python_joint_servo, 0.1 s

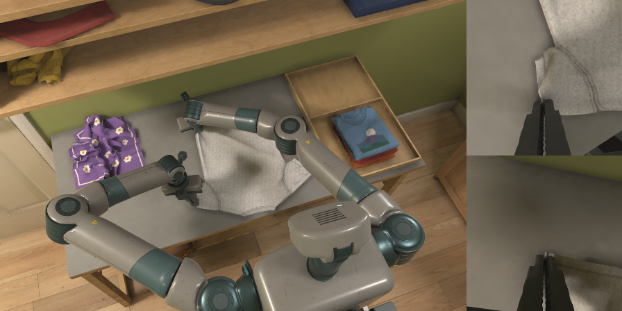R joints 83 -12 -97 43 -110 71 -121, 792 129 817, 36 -4 -93, 1 -100 5, 5. L joints 104 49 -124 121 95 -57 47, 487 221 824, -7 -19 -98, -31 -93 20, 4. Torso joints 650. Base. Camera -108 260 2191, 47 -15 -87, -31 -95 -1
right.servo_j([1.455, -0.213, -1.700, 0.743, -1.914, 1.247, -2.118])
right.gripper.move(0.005)
left.servo_j([1.818, 0.858, -2.161, 2.118, 1.649, -0.990, 0.828])
left.gripper.move(0.004)
torso.move(0.650)
base.move(0.000, 0.000, 0.000)

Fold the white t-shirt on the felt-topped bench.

right.servo_j([1.452, -0.204, -1.703, 0.752, -1.916, 1.245, -2.117])
right.gripper.move(0.006)
left.servo_j([1.818, 0.858, -2.161, 2.117, 1.650, -0.990, 0.827])
left.gripper.move(0.006)
